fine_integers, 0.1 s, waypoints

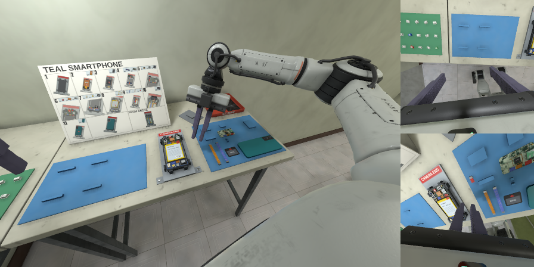R 461 -202 73, -10 32 -94, -71 -68 -16, 17. L 419 249 208, 0 0 -100, 0 -100 0, 128. Head -28 42. Camera 144 -40 406, 65 -35 -67, -48 -88 0
46061,-20226,7287,-26396,10915,3138,1732,41853,24878,20794,31413,27,8,12800,-4971,7334

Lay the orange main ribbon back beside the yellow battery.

43736,-22409,7287,-29237,7070,1652,1732,41819,24890,20773,31414,92,12,12800,-4869,7346
